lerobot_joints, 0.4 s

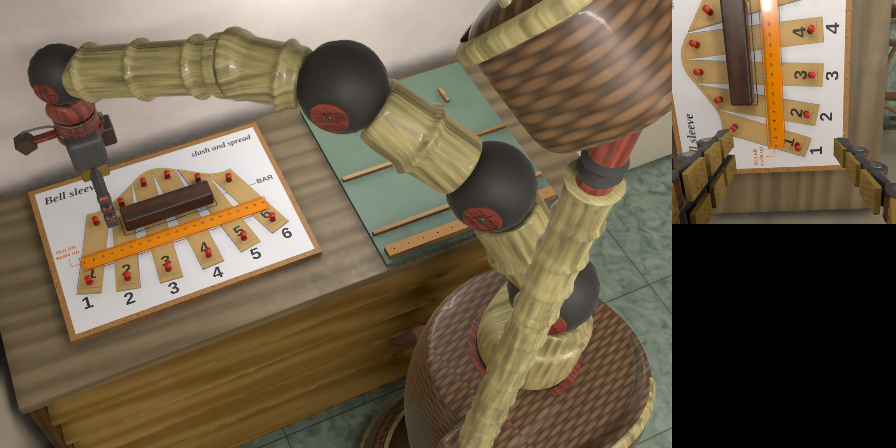R joints -32 34 16 60 0 69 139, 653 382 215, 0 0 -100, -96 29 0, 95. Torso joints 31. Base. Camera -182 636 1291, 42 -39 -82, -66 -75 3
{"j1.pos": -31.5, "j2.pos": 33.6, "j3.pos": 16.5, "j4.pos": 60.3, "j5.pos": -0.2, "j6.pos": 69.2, "j7.pos": 138.6, "grip.pos": 72, "t1.pos": 30.8, "forward.pos": 0.0, "left.pos": 0.0, "turn_left.pos": 0.0}

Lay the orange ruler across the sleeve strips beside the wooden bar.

{"j1.pos": -32.4, "j2.pos": 35.3, "j3.pos": 14.9, "j4.pos": 57.7, "j5.pos": 0.0, "j6.pos": 71.6, "j7.pos": 139.4, "grip.pos": 76, "t1.pos": 30.8, "forward.pos": 0.1, "left.pos": 0.1, "turn_left.pos": 0.0}
